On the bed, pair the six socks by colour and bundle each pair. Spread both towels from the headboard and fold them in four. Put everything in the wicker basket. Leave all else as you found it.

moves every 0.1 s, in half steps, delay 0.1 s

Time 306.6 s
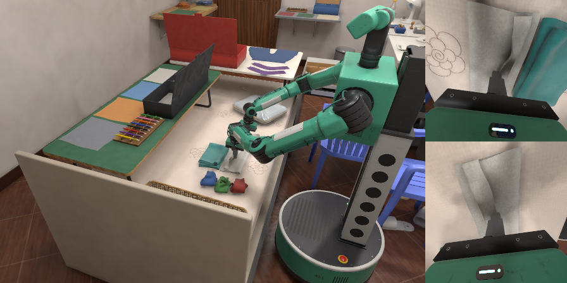C536 R555785655497600491593500464000e642694676 L535785608504599510407500536000e558703518

hold
hold
R500500498 L502500500
R500504498 L502504500
R500508498 L502508498
R502508500500500502500 L500510498
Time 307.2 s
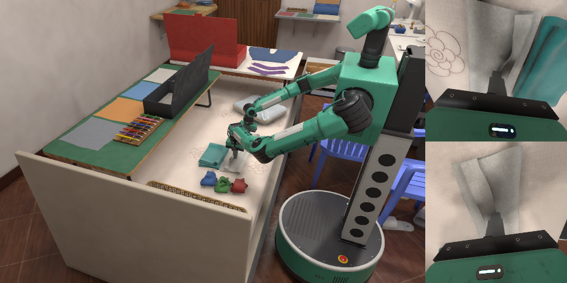C536 R555786655496599490593500464000e642694676 L535786609504599510407500536000e558703518

R502508500 L500510498
R502506500 L502506498
R500502498 L502502498
hold
hold
R496498500 L498498500
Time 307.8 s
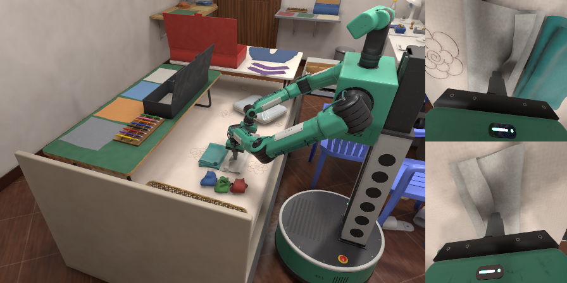C536 R555788655496599490593501464000e642695675 L535788609504599510407500536000e559704519

R492498503 L492500501
R486498505 L486500503500502500500
R482498507 L484500503
R478498506502498498500 L484498505
R478498506 L486498505
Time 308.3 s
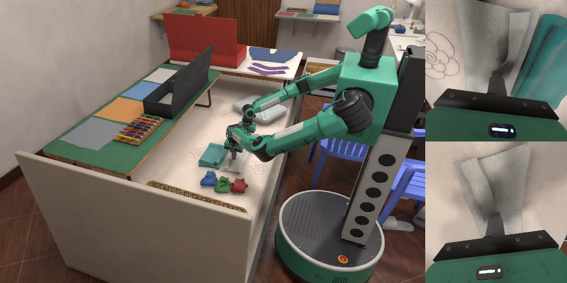C536 R553788656496599490593500464000e639695674 L532789609504599510407500536000e559703521

R480498505500500500500 L484498503
R480498507 L486498503
R480496507 L486498505
R480496507 L488498505
R480496507 L486496503
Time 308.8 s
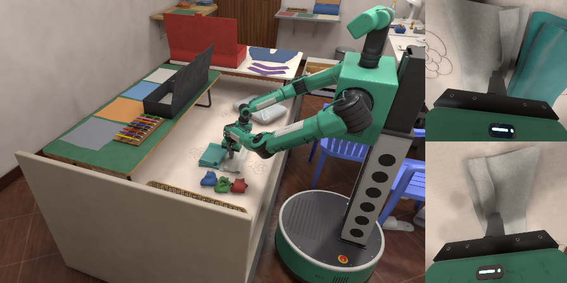C536 R547788658497599490593500464000e634695671 L529789611504599510407500536000e560701525

R478496506 L486498503
R478496506 L486496503
R480496505 L488494503
R486494505 L490492503
R490492505 L494494502
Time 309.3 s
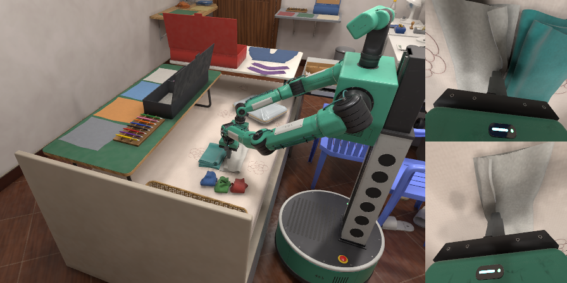C536 R542788660497599490593499464000e629695667 L525788612504599510407500536000e560699528

R494494502 L498496500
hold
hold
hold
hold
R498484500 L500482498
